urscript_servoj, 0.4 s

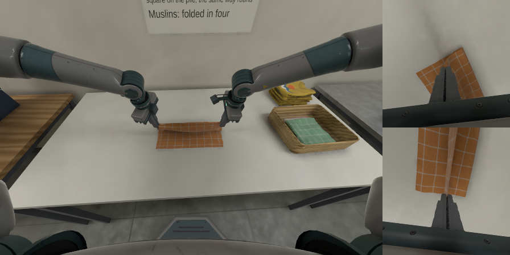R joints 114 33 -126 119 -96 57 -7, 577 -156 96, 22 5 -97, 98 2 22, 2. L joints 112 38 -123 121 83 -59 156, 571 174 96, 22 -6 -97, 93 -28 23, 1. Torso joints 654. Base. Head 0 49. Camera 134 0 576, 66 0 -75, 0 -100 0
servoj([1.9951, 0.5840, -2.1969, 2.0750, -1.6669, 0.9888, -0.1282]) # right
rq_move(251) # right
servoj([1.9607, 0.6602, -2.1478, 2.1086, 1.4402, -1.0353, 2.7310]) # left
rq_move(252) # left
set_torso([0.654])
set_base([0.000, 0.000, 0.0000])
set_head([-0.0008, 0.8503])

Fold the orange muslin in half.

servoj([1.8851, 0.6235, -2.1801, 2.2121, -1.9052, 1.0276, 0.0709]) # right
rq_move(250) # right
servoj([1.8138, 0.7075, -2.0897, 2.2478, 1.1983, -1.1105, 2.8405]) # left
rq_move(255) # left
set_base([0.000, 0.000, 0.0001])
set_head([-0.0007, 0.8476])
